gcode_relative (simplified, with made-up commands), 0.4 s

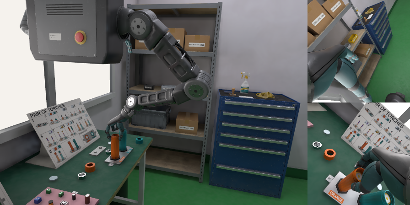R 186 -64 128, -1 -1 -100, -13 99 -1, 34, tips 15 20 124, 24 69 125, 6 70 125, -10 42 56. L 680 99 589, 0 1 -100, -82 58 0, 96, tips 15 12 123, 21 -106 124, 4 -106 125, -13 -107 122. Base. Camera -742 -505 563, 94 24 -22, 26 -97 4

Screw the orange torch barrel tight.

T1 G91 G1 X0.8 Y1.9 Z0.0 A0.5 B0.3 C-38.1 S19.8
